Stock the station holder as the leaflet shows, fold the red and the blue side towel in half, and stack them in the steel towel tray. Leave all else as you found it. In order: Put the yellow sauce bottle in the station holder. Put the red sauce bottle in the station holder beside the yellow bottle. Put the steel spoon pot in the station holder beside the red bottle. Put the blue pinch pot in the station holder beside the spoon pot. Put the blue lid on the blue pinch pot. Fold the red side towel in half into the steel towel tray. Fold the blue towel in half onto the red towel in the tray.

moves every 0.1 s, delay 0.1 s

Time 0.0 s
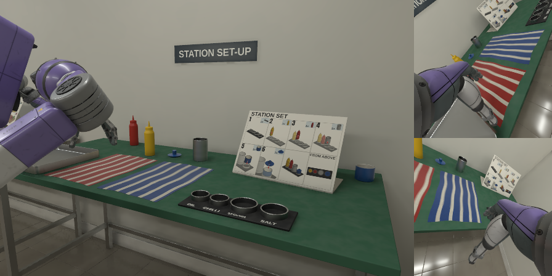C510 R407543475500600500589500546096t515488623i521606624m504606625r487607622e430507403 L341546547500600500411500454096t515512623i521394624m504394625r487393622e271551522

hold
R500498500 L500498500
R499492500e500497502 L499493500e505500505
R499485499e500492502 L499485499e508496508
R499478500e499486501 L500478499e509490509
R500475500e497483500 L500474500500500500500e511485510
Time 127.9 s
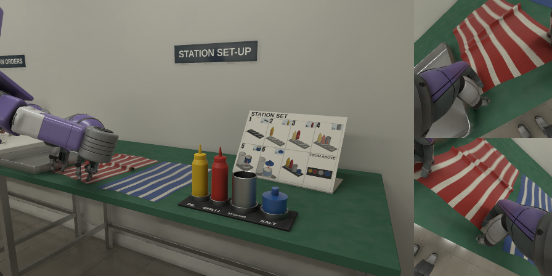C510 R376590528483595473549532581013t515529624i515571627m507544574r490540566e417541460 L336590558484595473451469418016t515471624i513425627m506456575r490460566e267531590

R498507485i499494499 L493508481i502515498
R498507486i500493499 L494508483i502516498
Ri500492499 L495507488i502515498
Ri500492499 Li502511498
Ri500493499
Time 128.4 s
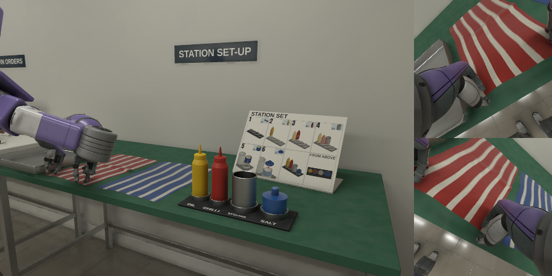C510 R375590525483595473549532581011t515529624i515566626m507544574r490540566e417540457 L334591553483594472451467419007t515471624i516441625m506457575r490460566e268533590

Ri500494498 L499502498498500501500i500502499
Li500499500
Ri500497499 L500500499i499498500
Li499496501
R499499498 L500497500i499495501
R498494497i499500500 L500492500i499494501
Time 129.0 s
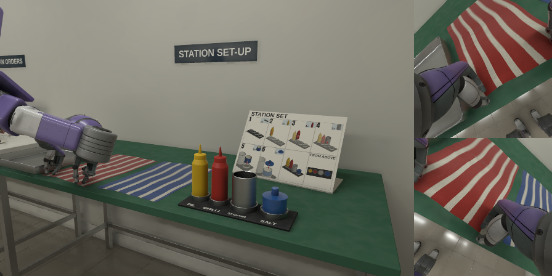C510 R375591524482594471549534581008t515529624i515562625m507544574r490540566e417540457 L333591552482594470452465420007t515471624i516442624m506456575r490460566e268533590

R500484500499500500500 L501482502501500500500i499495501
R503474504t500499500i499504500 L502473504502500499500t500501500i500496501e502481503
R509467511503500498500t500493500i499510500 L506466513504500498500t500506500i500492500
R517465519507500496500t500488500i499515500 L510463523507500496500t500512500i500487500
R523465526509500494500t500484500i500517501 L512464529510500495500t500516500i500484500
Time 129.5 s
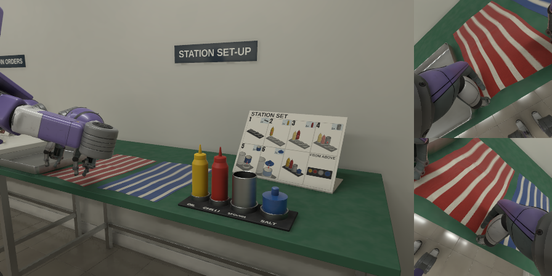C510 R377580527484595473549531581015t515525624i515568625m507544574r490540566e418536459 L335579556484595474451469418015t515474624i515432625m506456575r490460566e268524591

R526464530510500494500t500485500i500514500 L513464532511500494500t500515500i500485500
R525465529511500494500i500509500 L513466532510500494500
R525465529511500494500i500504500 L513465532511500494500
R523469526510500494500 L512469529510500495500e497480500
R520474523508500495500e502492507 L510474524508500495500
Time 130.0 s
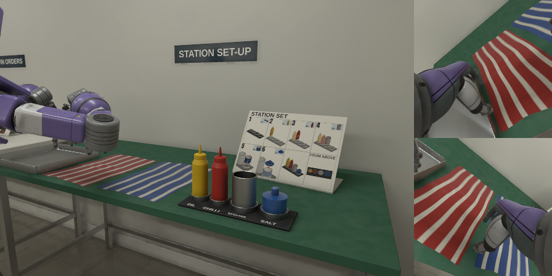C510 R391562542495599490552511585041t515509624i515585625m507544574r490540566e419532464 L343561573495600492449490415041t515491624i515415625m506456575r490460566e266514592

R515480517506500497500 L507481518506500496500
R509487511504500498500 L504487511504500498500
R504494505 L502493506502500499500
R502498502501500499500 L501498502
hold
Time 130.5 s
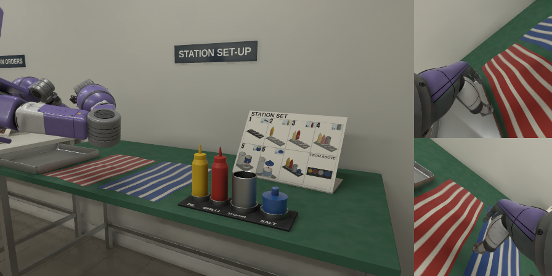C510 R397554548499600498552502586041t515508624i515585625m507544574r490540566e420530465 L346553580499600499448499414041t515492624i515415625m506456575r490460566e265511592

hold
R500504502 L502505502
R501509505 L504509504501501500500
R503517510500501500500 L507517509
R505524515501501500500 L510524514500501500500
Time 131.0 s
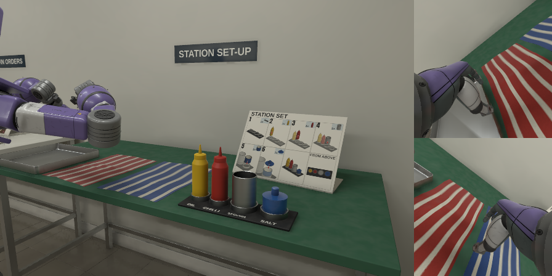C510 R398556550500600498552502586041t515508624i515585625m507544574r490540566e420532466 L347556581500600500448500415041t515492624i515415625m506457575r490460566e266513592

R507533521501501500500 L514533519
R509538524501502500500 L516539522500501499500e507520499
R509541526 L517542524500502499500e506519499
R509542526501502500500 L518543524
R508541522 L515542521501502500500
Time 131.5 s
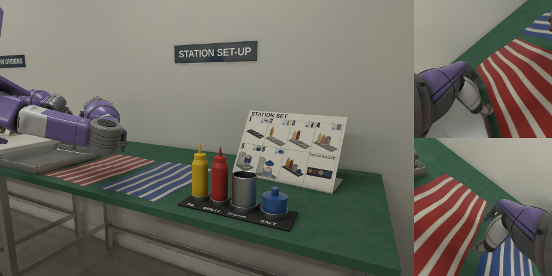C510 R402574561499600499554501584041t515508624i515585625m507544574r490540566e417541472 L355574591500600500446499416041t515492624i515415625m506457575r490460566e269523591

R507538517 L512539516
R503532510 L507532509
R501525504e497507500 L502525503500500499500
R500517500 L500517500
R500510499 L500510500
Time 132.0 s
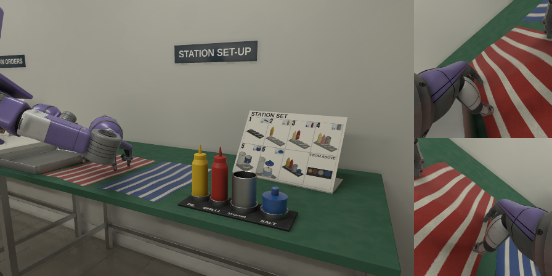C510 R404591567499600499555501584041t515508624i515585625m507544574r490540566e415546474 L359591597500600500445500417041t515492624i515415625m506457575r490460566e272532590

R500505500 L500505500
hold
R500503500500500500500t501500500
hold
Ri501500500
Rt501504500i501497500 Lt501497500i500503500
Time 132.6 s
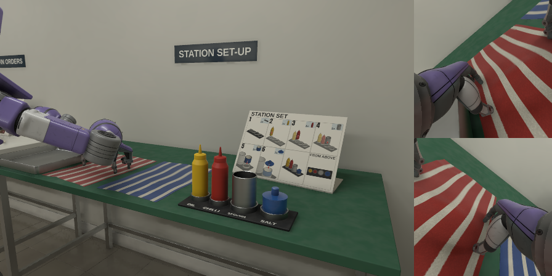C510 R404592567500600500555500584041t515508624i515584625m507544574r490540566e415547474 L360592597500600500445500417041t514492624i515415625m506456574r490460566e272532590

Rt501506500i501495500 L500503500t501494500i500506500m500500499r500500499
Rt501511500i501490500m500500497r500500497 Lt501488500i501511500m500500497r500500497
Rt501516499i501486499 Lt501484499i501515499
Ri501486499m500500497r500500497 Lm500500497r500500497
Rt501515499i500489499m500500497r500500497 Lt501485499i501512499m500500497r500500497
Rt501515499i500492499m500500497r500500497 Lt501486498i500508499m500500497r500500497
Rm500500497r500500497 Li500506499m500500497r500500497
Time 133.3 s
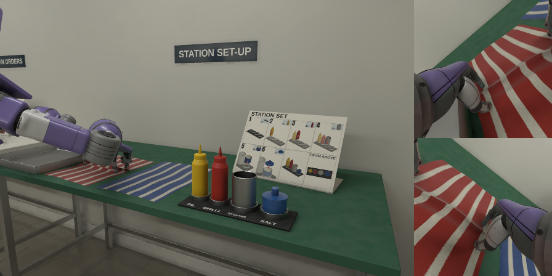C510 R404592566500600500555500584024t514516624i516568624m507544569r490540561e415547474 L359592596500600500444500417022t514481624i516432624m506456569r490460561e272532590

Rt501514498i500496499m500500497r500501497 Lt501489499i500505500m500500497r500499497
Rt501512499i500498500m500500497 Lt501495500i500502500m500500497r500499497
Rt501509499i500501501m500500497r500501498 Li500500501m500500497
Rt501506500r500501499 Lm500499499r500499500
Rm499500500r500501500 Lt500499500r500499501
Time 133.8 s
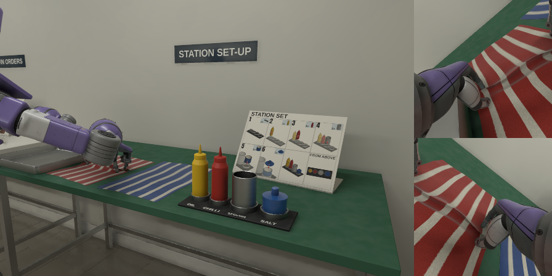C510 R404592567499600500555500584019t514521624i516566624m507544565r490542557e415547474 L360592596500600500444501417013t515473623i516434625m506456565r490459558e272532590

Rt501505500i500501501m500500502r500500502 Lt500501501i499497501m500500504r500500504
Rt501510499i500497500m500500503 Lt500500501i499499500m500501509r500501508
Rt502515497i501492498m500500501r500500501 Lt500495499i500504499m500501506r500501505
Rt502517497i501490497m500501498r500501499 Lt501490498i501509498m500500499r500500499
Rr500501498 Lt501489498i501510498m500500497r500500497
Rt501512497i500496499m500501497r500501498 Lt501489497i501508498m500500497r500500497
